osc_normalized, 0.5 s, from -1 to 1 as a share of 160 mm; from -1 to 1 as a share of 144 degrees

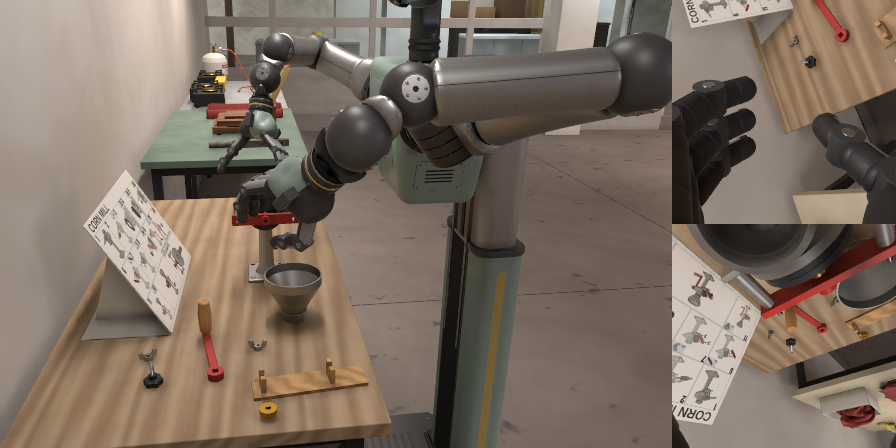R 409 -181 304, 17 39 -90, -87 49 5, 126, tips 0 -87 137, 23 87 138, 0 87 138, -23 87 138. L 390 408 391, 46 -60 -66, -55 40 -74, 38, tips 0 29 145, 23 -27 146, 0 -27 147, -23 -27 146. Base. Camera 406 1207 696, -13 -92 -36, -99 14 1

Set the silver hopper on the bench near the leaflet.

[-0.289, 0.709, -0.323, -0.112, 0.006, 0.186, -1.00, 0.000, 0.000, 0.000, 0.000, 0.000, 0.000, 0.000, 0.000, 0.000, 0.000, 0.000, 0.000, 0.000, 0.004, -0.002, 0.000, 0.000, 0.000, 0.40, 0.000, 0.000, 0.000, 0.000, 0.000, 0.000, 0.000, 0.000, 0.000, 0.000, 0.000, 0.000, 0.000, 0.000, 0.000]
